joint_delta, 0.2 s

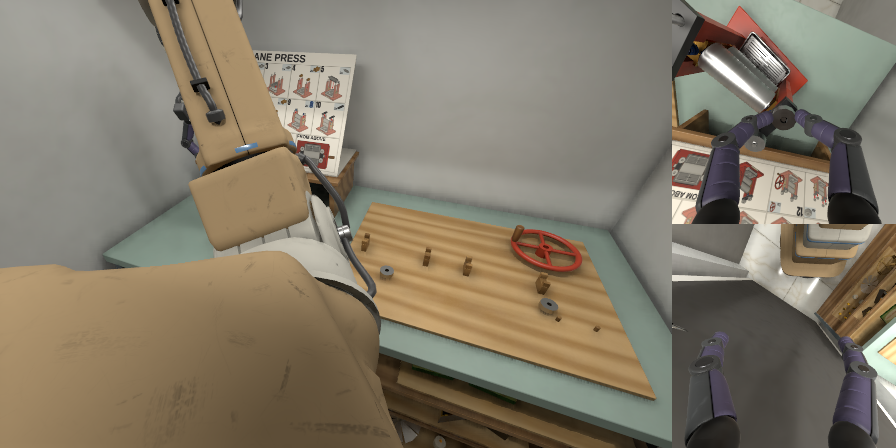R joints 161 17 -127 95 -77 62 64, 347 -216 298, 0 0 -100, 0 100 0, 126, tips 0 -74 146, 0 74 147. L joints 21 144 -105 71 -23 69 47, -112 722 210, 1 -1 -100, -99 17 -1, 24, tips 0 20 146, 0 -20 146. Torso joints 394. Base. Head 80 36. Camera 44 88 478, 14 79 -59, 99 -17 0

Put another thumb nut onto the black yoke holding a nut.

L480496459503618509291485t500490496i500516494 B500500500
